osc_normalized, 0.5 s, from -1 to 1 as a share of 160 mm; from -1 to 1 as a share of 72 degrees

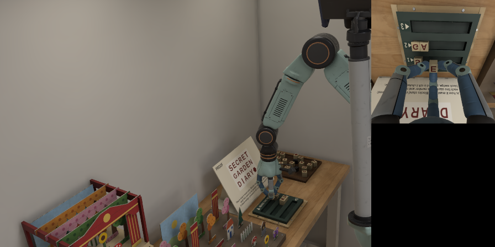R 304 267 59, -2 -1 -100, -2 100 -1, 16, tips 0 -16 147, 15 9 147, -12 7 146. Base. Camera -822 1017 943, 86 -33 -39, -40 -91 -10

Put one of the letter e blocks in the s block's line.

[0.002, -0.004, -0.095, -0.004, 0.006, -0.013, 0.99, 0.000, 0.000, 0.000, 0.000, 0.000, 0.000, 0.000, 0.000, 0.000, 0.000, 0.000, 0.000]
